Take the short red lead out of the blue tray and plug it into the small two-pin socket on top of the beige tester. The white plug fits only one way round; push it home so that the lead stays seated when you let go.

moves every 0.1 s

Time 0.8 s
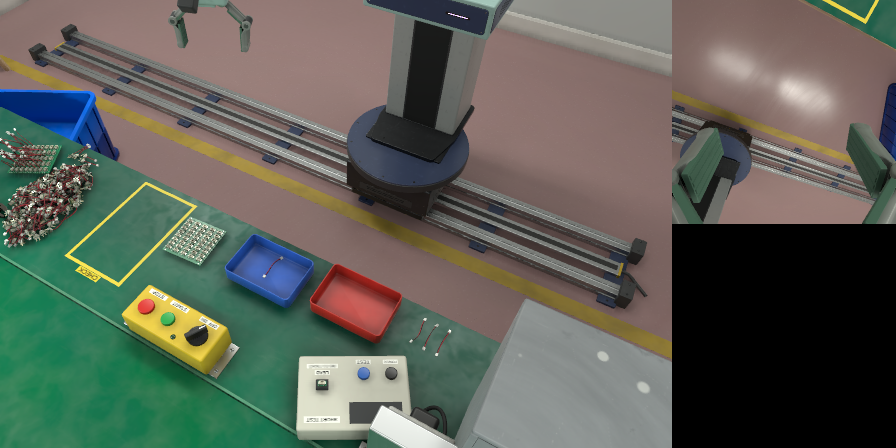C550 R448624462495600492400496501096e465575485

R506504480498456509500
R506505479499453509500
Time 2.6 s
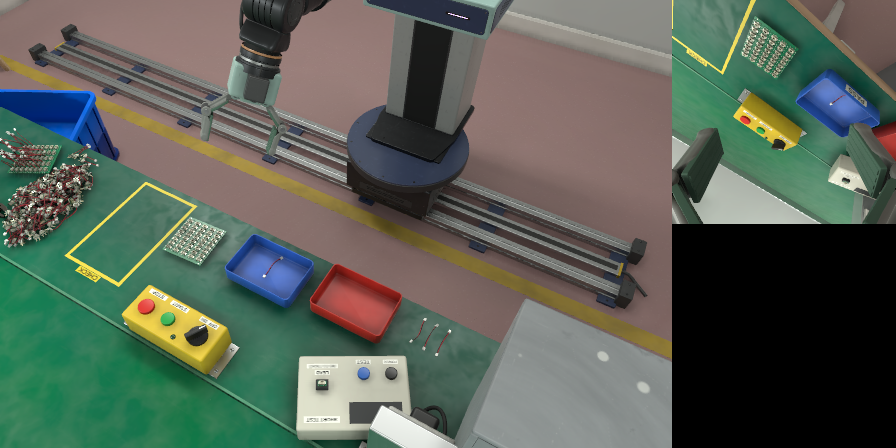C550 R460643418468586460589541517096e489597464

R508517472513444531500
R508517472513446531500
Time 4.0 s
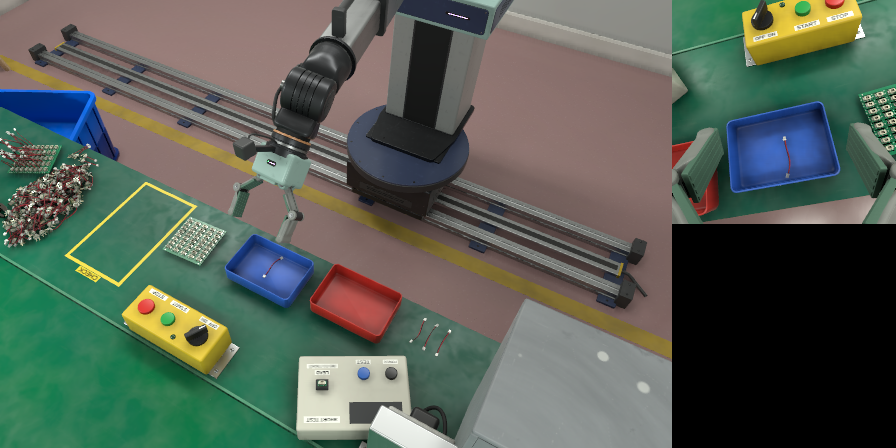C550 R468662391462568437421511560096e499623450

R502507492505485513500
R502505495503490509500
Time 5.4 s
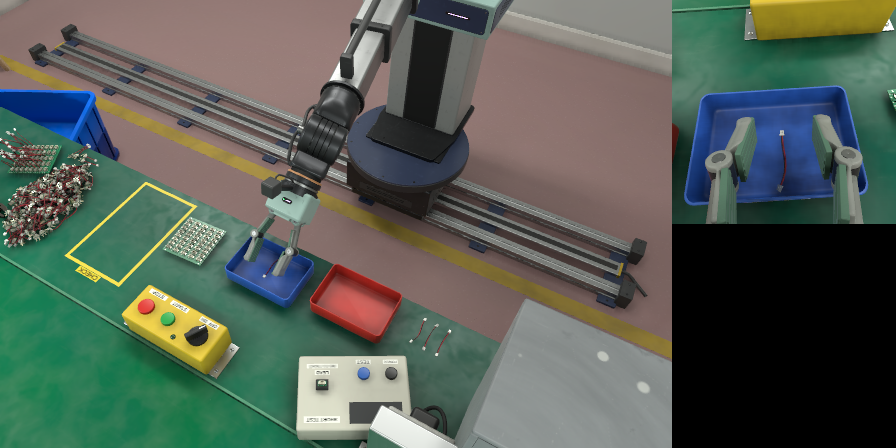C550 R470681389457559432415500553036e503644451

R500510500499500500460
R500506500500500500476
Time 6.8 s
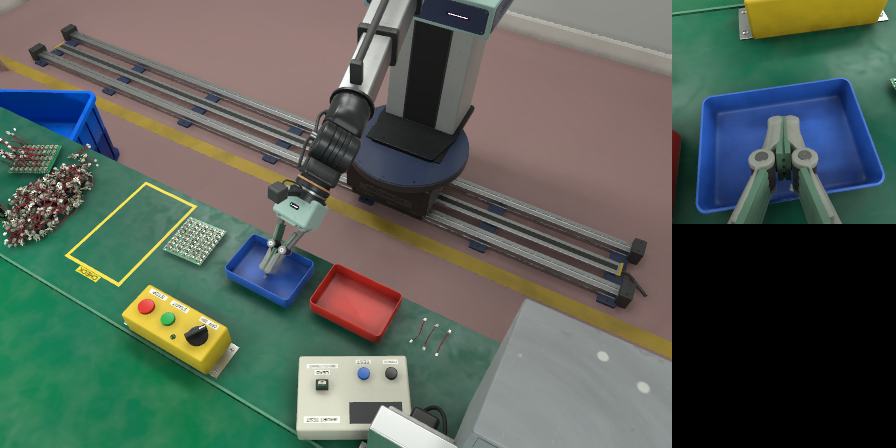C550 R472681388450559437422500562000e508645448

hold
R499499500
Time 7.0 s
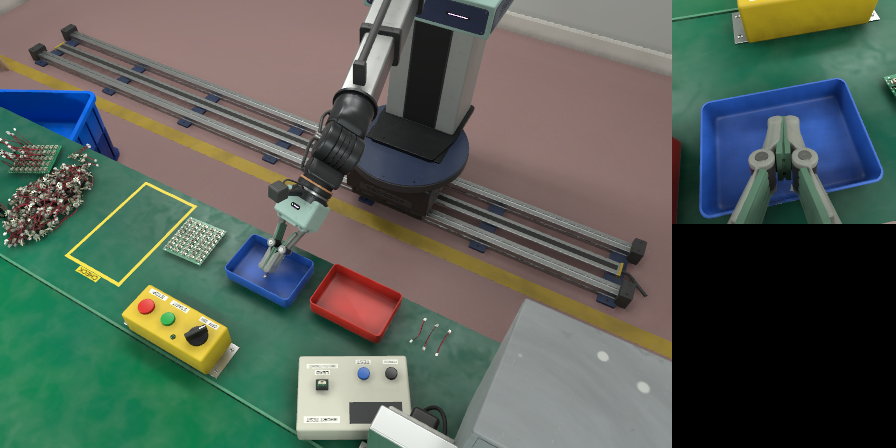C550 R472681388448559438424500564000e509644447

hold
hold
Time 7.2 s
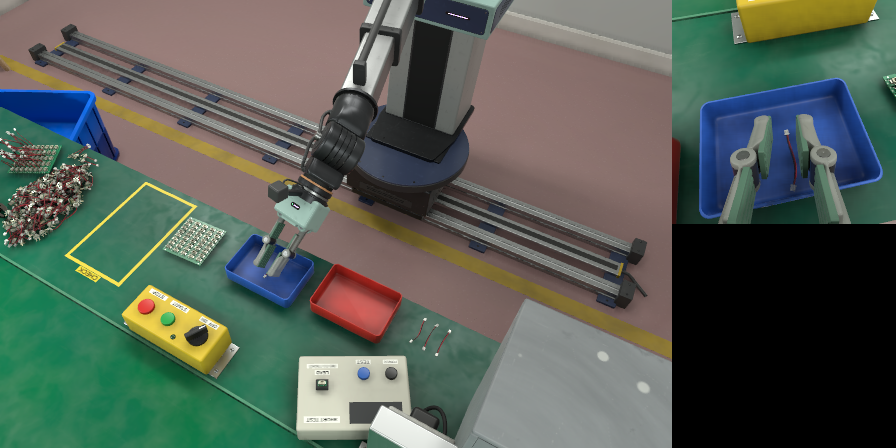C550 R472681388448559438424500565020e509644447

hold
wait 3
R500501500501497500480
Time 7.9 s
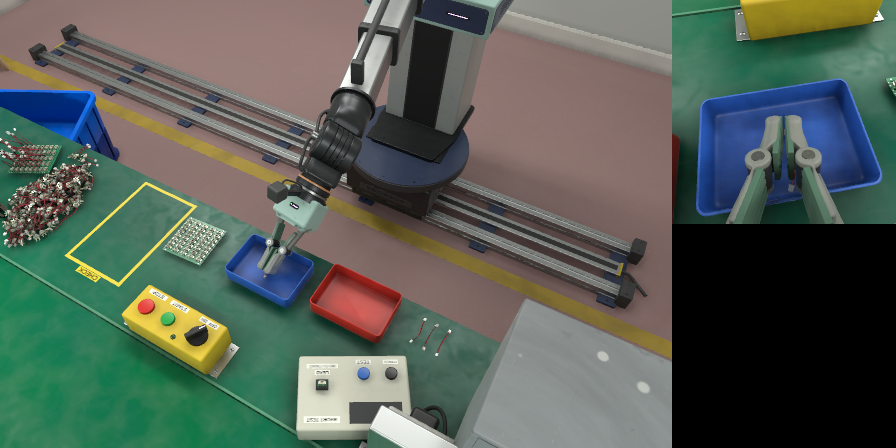C550 R471681388451559436421500561000e508644448

R499502500501490499500
R500504500500492499500
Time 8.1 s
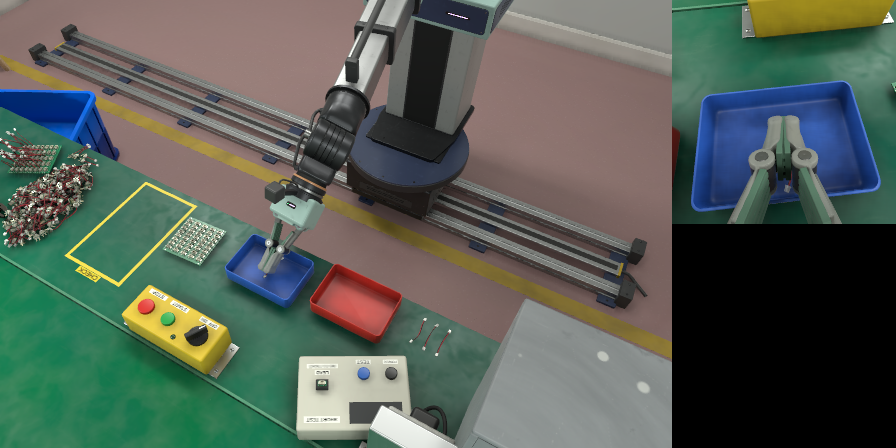C550 R471681388455560434417500556000e506644449

R500505500500495500500
R500505500500497500500
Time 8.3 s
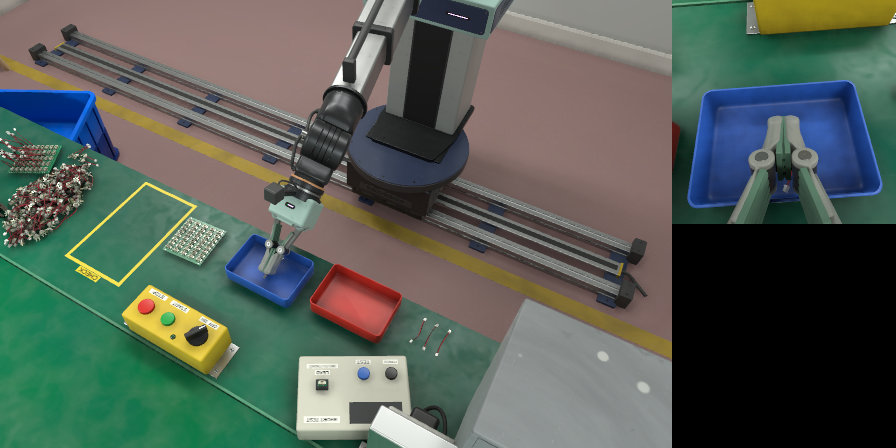C550 R471682388457560433416500554000e504645450

R500504500
hold
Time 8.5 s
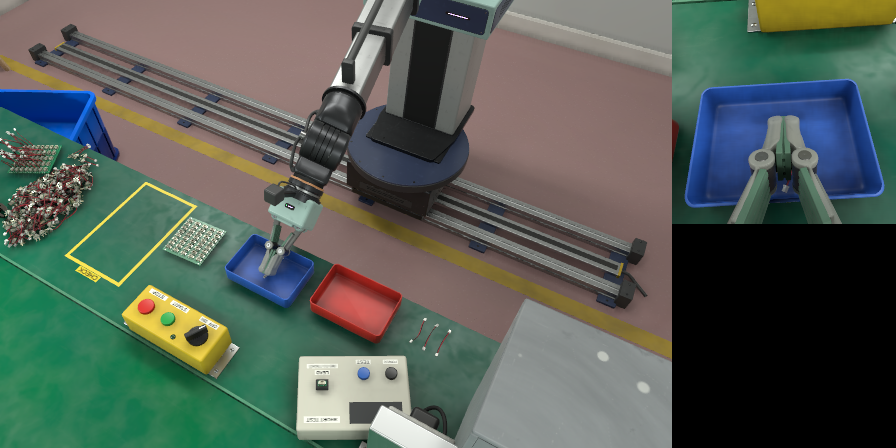C550 R471683388458560432415500553000e504646450

hold
R498501501
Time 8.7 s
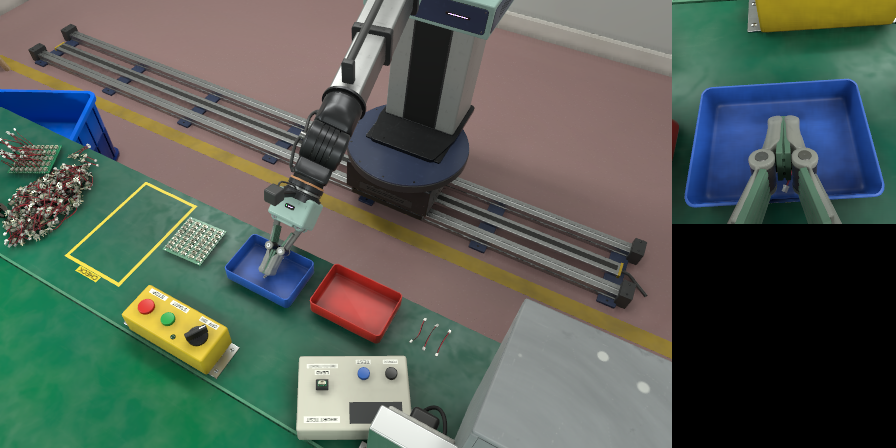C550 R471683388458560432415500553000e504646450

R497502502
R496502502
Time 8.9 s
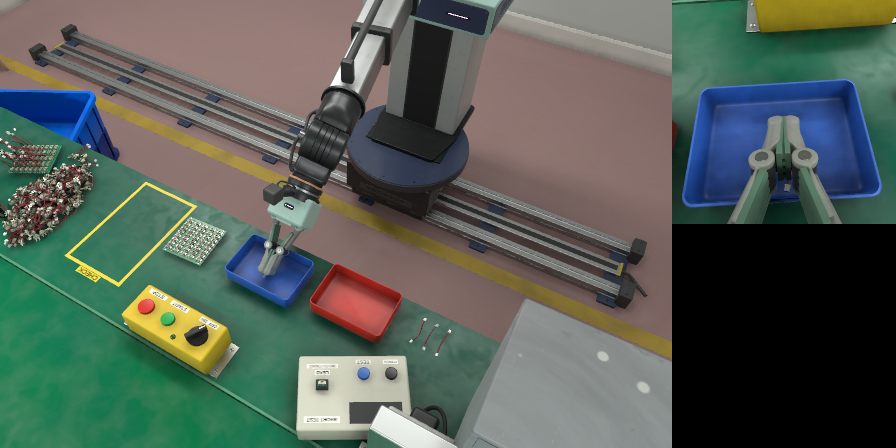C550 R471683388458560432415500553000e504646450

R495502503
R495502503
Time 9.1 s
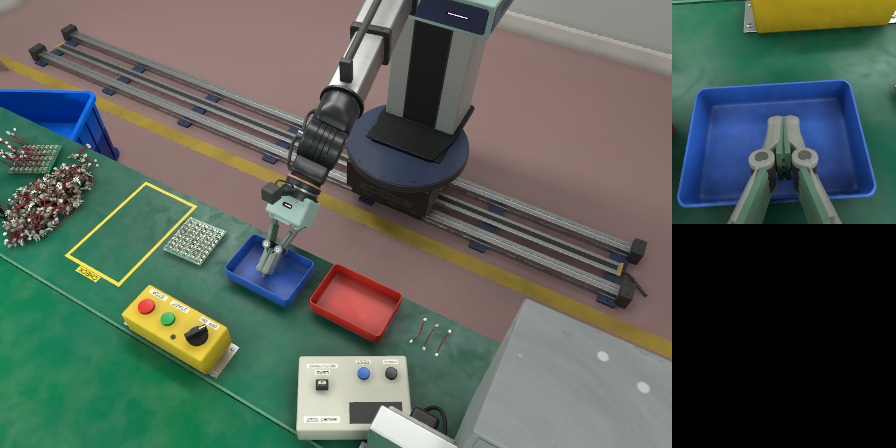C550 R470683389458560432415500553000e503646451

R496502502
R498500501
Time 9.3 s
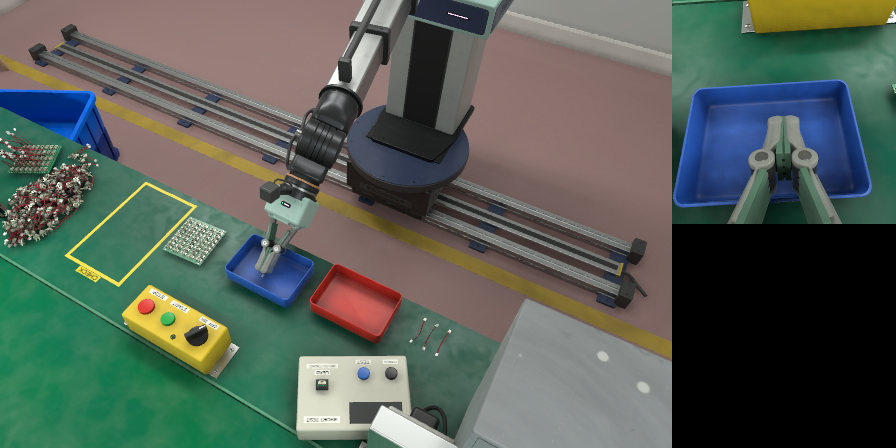C550 R470683389458560432415500553000e502646451

R498498501501498500500
R500495500500495500500
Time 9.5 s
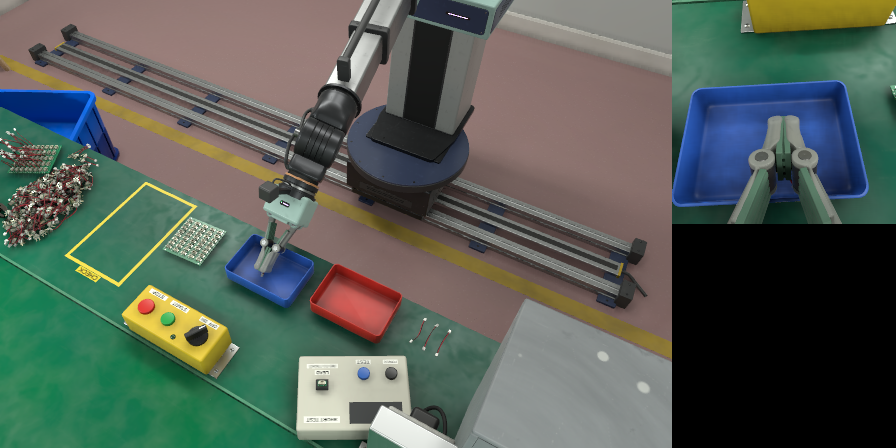C550 R469682390459560432414500552000e502645451

R501493499500492500520
R502494499500493500500
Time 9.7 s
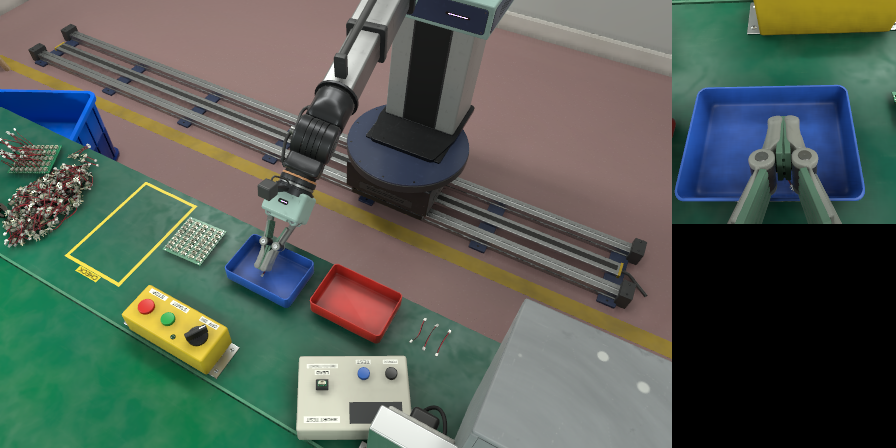C550 R469681389462560430412500547000e501644452

hold
hold
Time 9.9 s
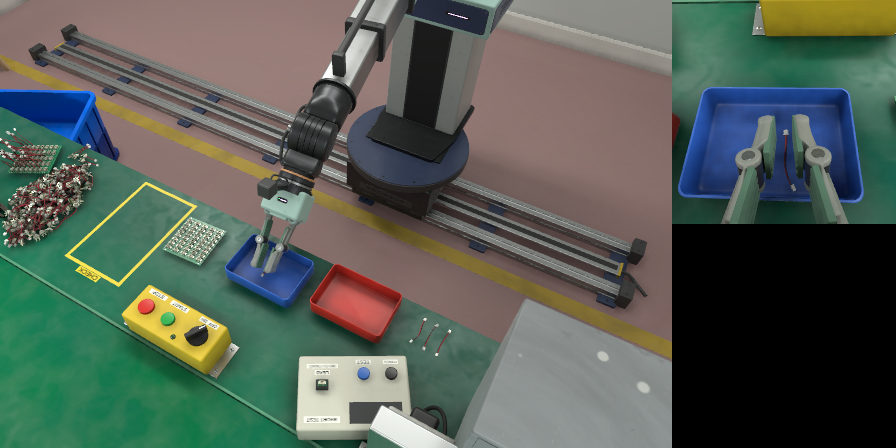C550 R470681389464560429411500546020e500644453

hold
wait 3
R499502500498499501489
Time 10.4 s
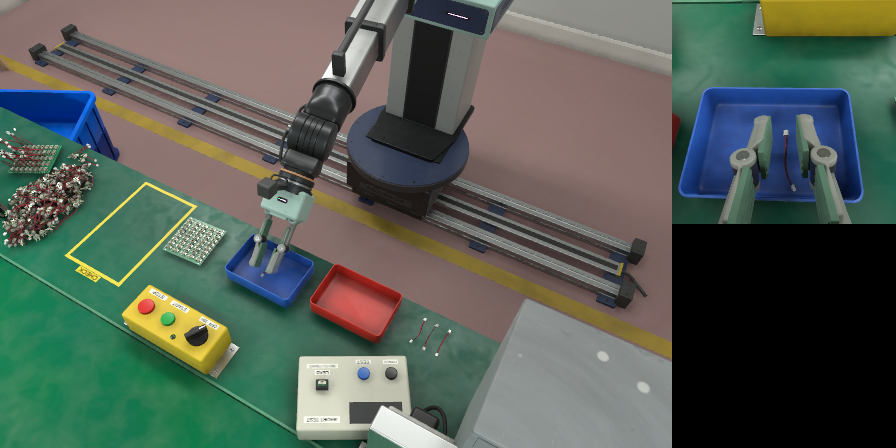C550 R470681389464560429411500546020e500644453

R499505500497499501500
R499507501
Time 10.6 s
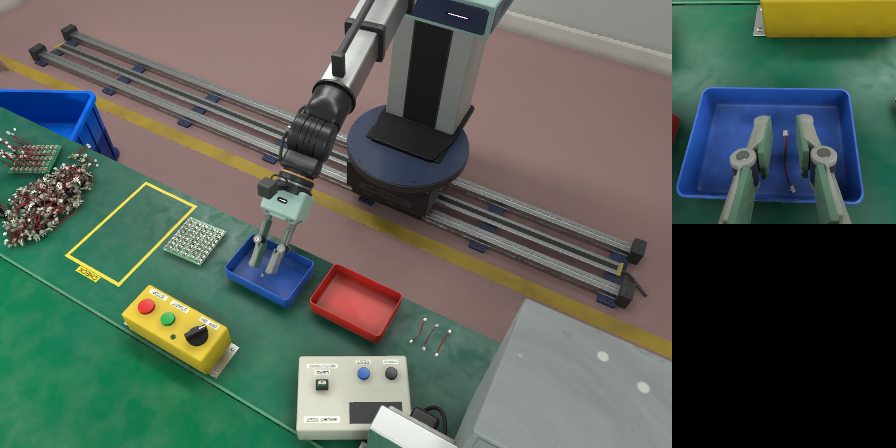C550 R469681389464559428411500545019e499645453

R500508500
R500507500
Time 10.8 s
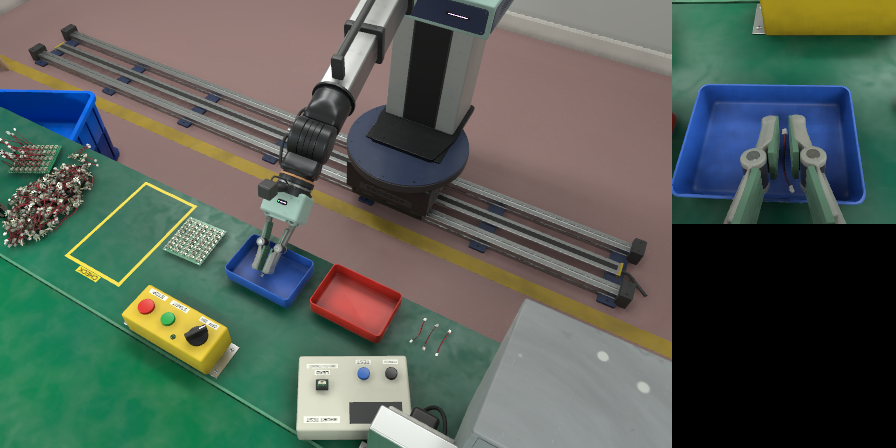C550 R469683389464558427411500545008e499647454

R500506500
hold
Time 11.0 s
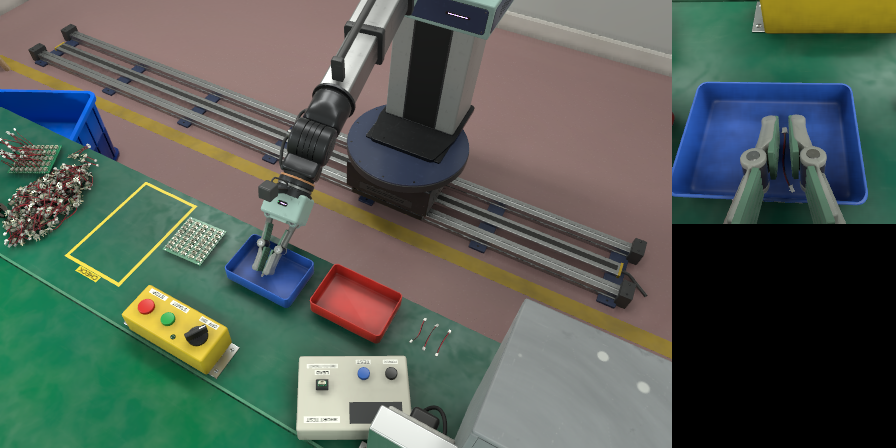C550 R469683389464558427411500545008e499647454

hold
R500504500501500500495
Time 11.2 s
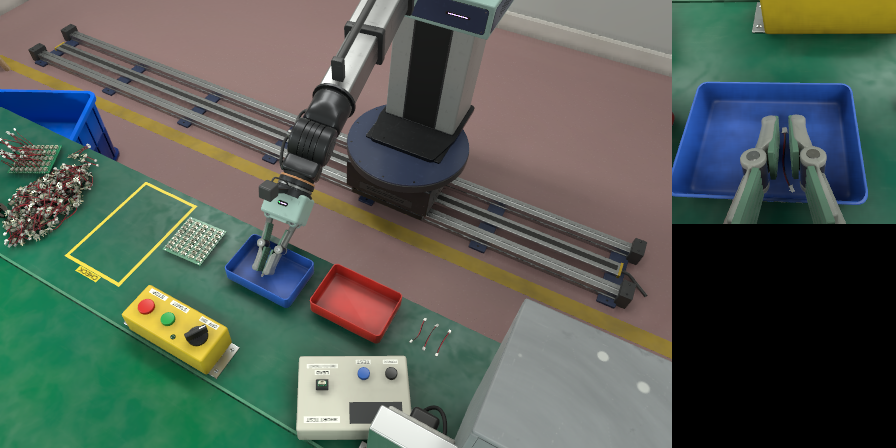C550 R469683389464557427411500545008e499647454

hold
hold
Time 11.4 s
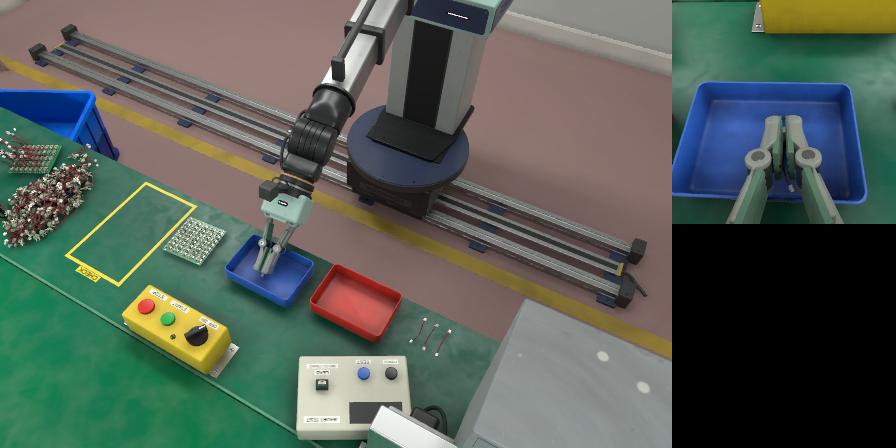C550 R469683389463557427411500545001e500647454

hold
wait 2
R500499500500500499500
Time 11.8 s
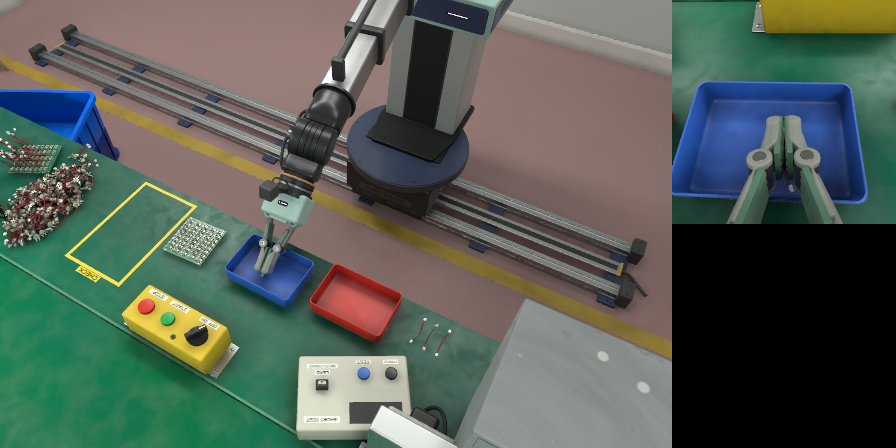C550 R469683389463557427411500545001e500647454

R500494499500501498500
R500486499499502497500
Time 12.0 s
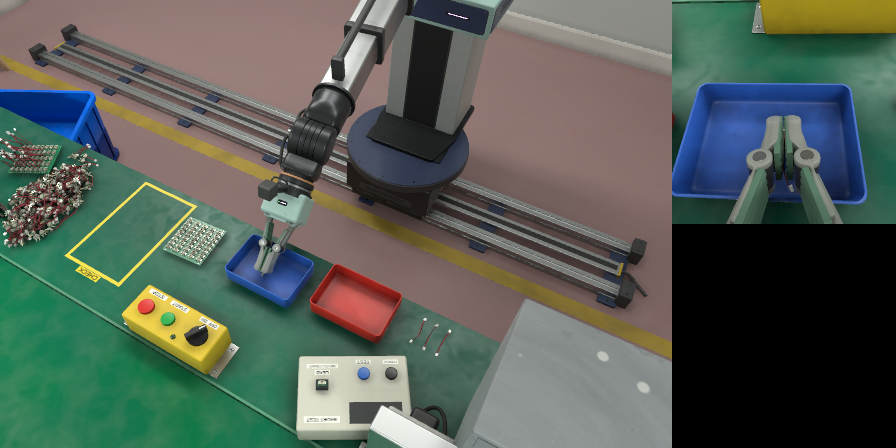C550 R469682389464558427411501545001e499647454

R501479498498504495500
R502475497497507491500
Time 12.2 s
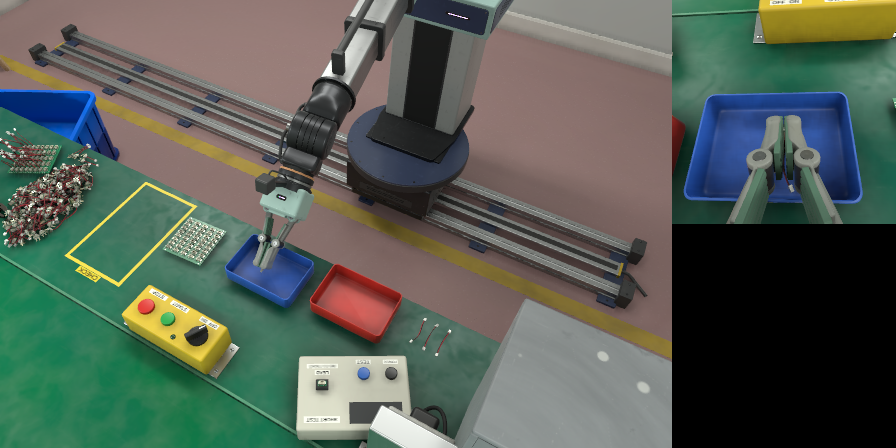C550 R470678389464558427412505548001e499644454

R502473494496511486500
R502474493494515479500
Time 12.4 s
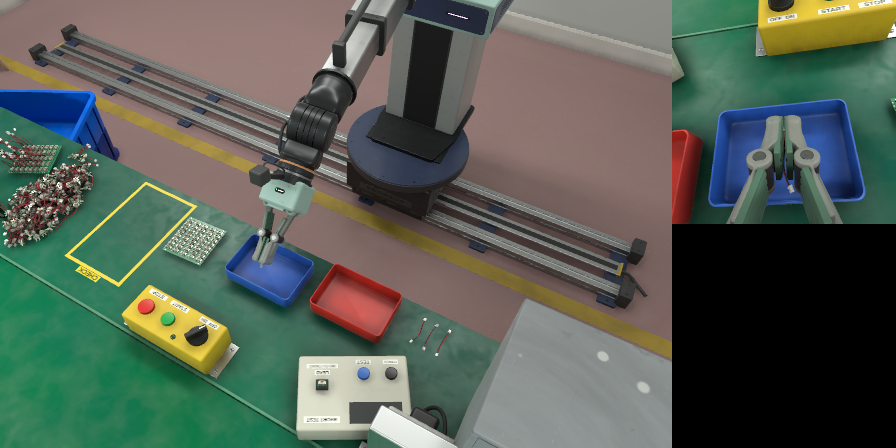C550 R470673388464559428417514554001e500639453

R502478492492519474500
R503482490491524470500
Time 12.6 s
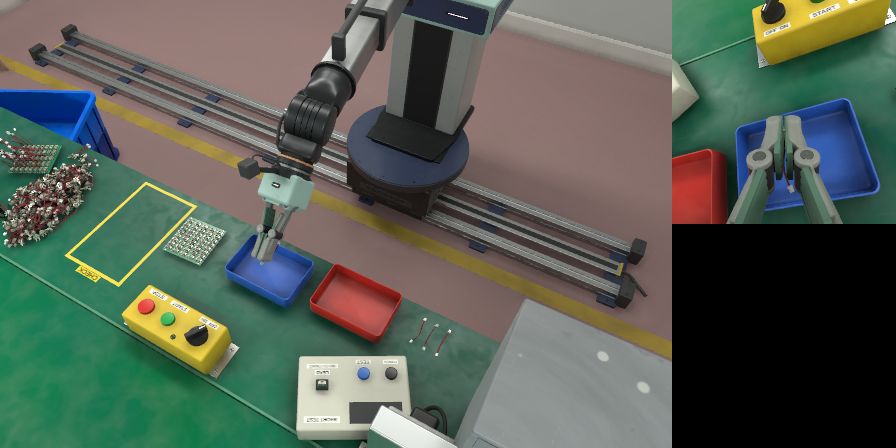C550 R470669386466562429428531562001e499634451

R504486488491527467500
R506489485492529466500
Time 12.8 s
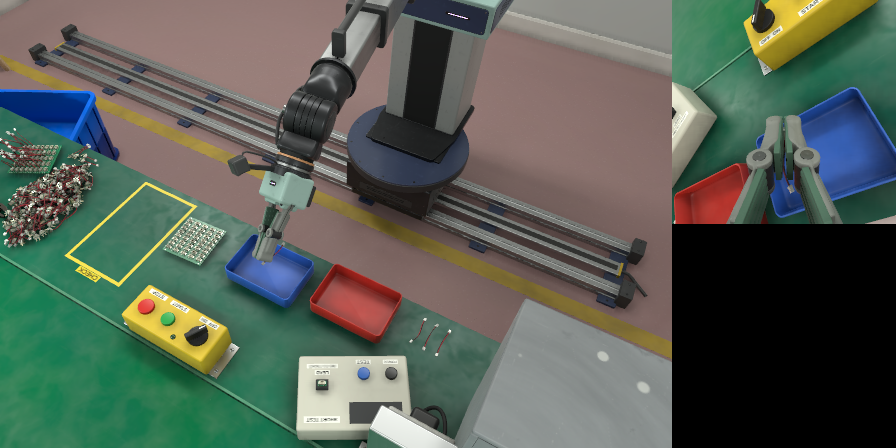C550 R471667384467565431448548570001e499630448

R508490483492529465500
R511491479493530466500
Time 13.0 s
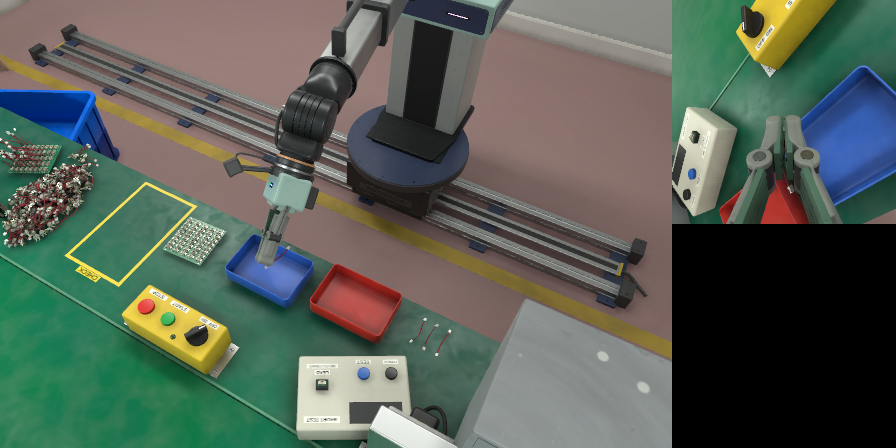C550 R472665381469568434473560575001e499627443

R512491476493531466500
R513492474494533467500
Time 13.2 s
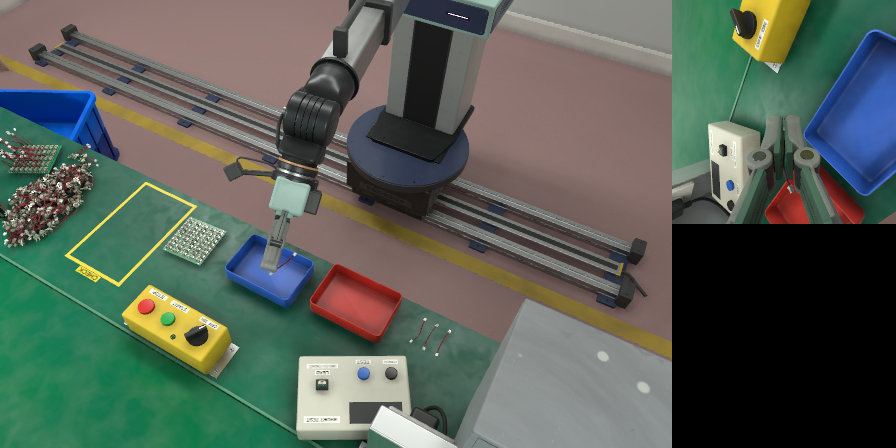C550 R475664377471572437500566575001e500624438

R513493473494533468500
R515493472494534469500
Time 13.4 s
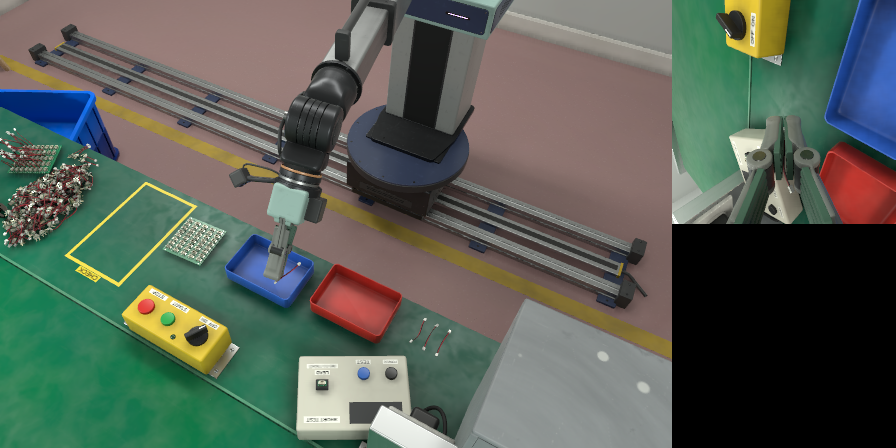C550 R477662372473575440529566569001e500621431

R516494471494534469500
R516496470495535470500
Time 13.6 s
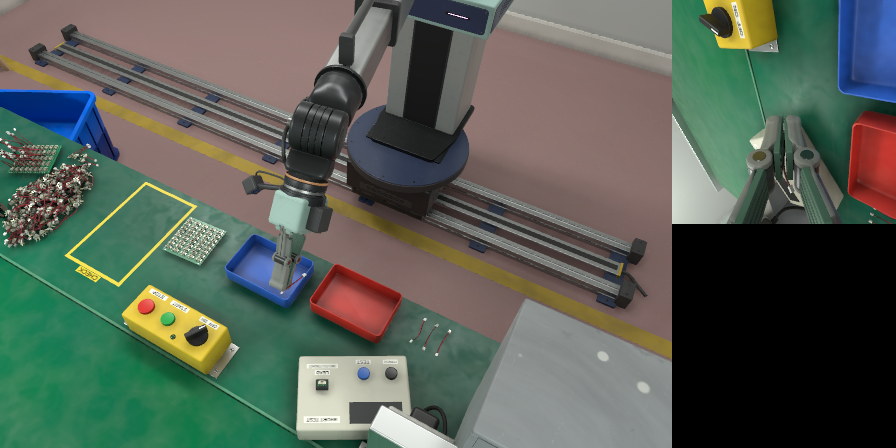C550 R480661366475578443555560558001e502619425

R516497470495536471500
R516498471494536472500
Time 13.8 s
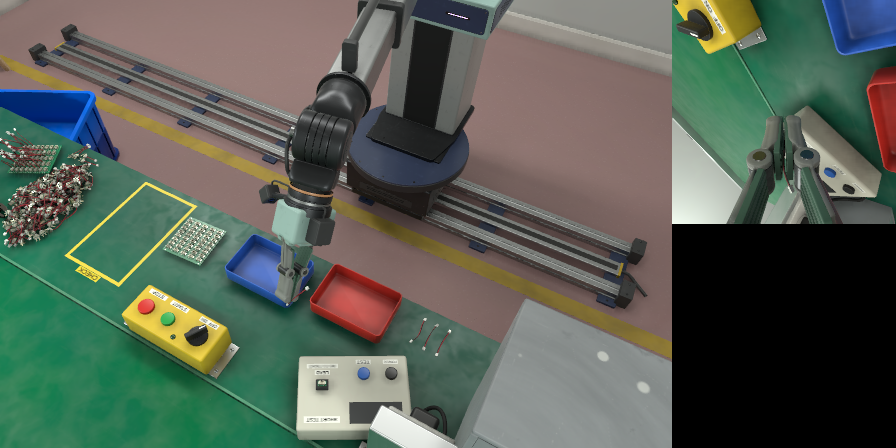C550 R483661361477581446576550542001e503617418

R516498472494536473500
R516500472494535474500
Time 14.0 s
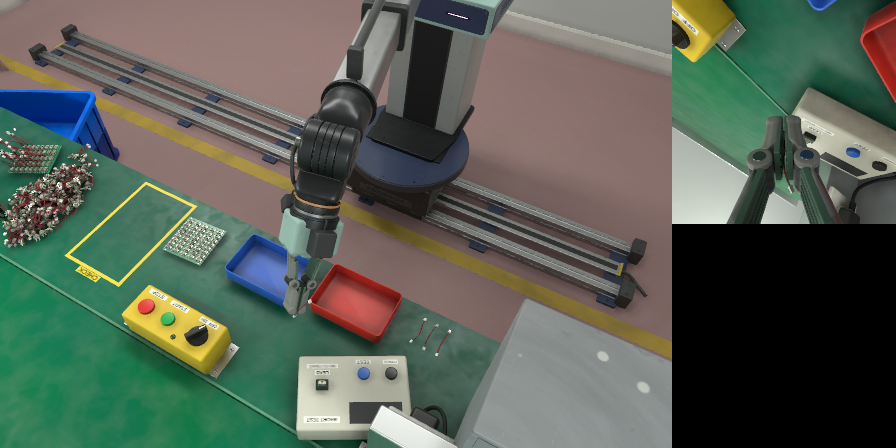C550 R486661356478582447590538521001e505616412

R516502471494534476500
R517506470493532479500
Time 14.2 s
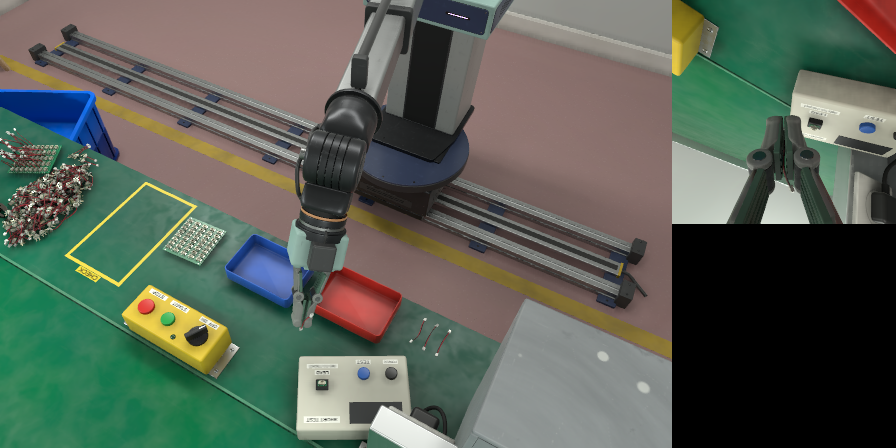C550 R489661351479583449597524500001e506615406

R518508469493529481500
R517510470494524484500
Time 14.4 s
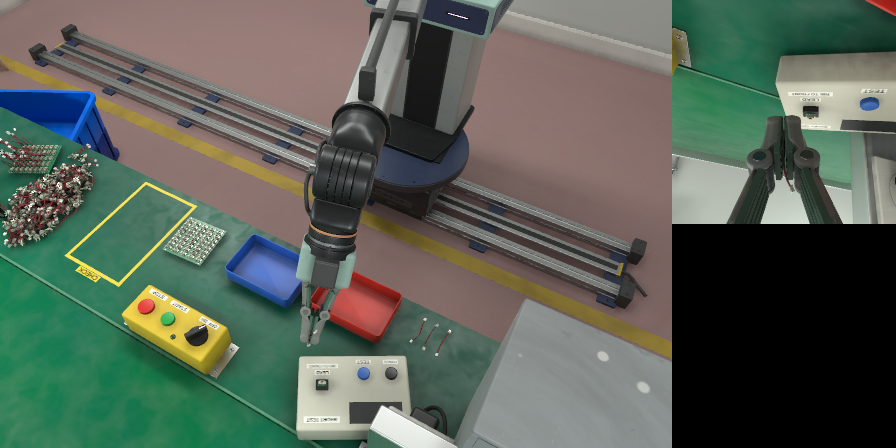C550 R492663345480583449598513482001e509616400

R515510472495520487500
R513509477496515490500
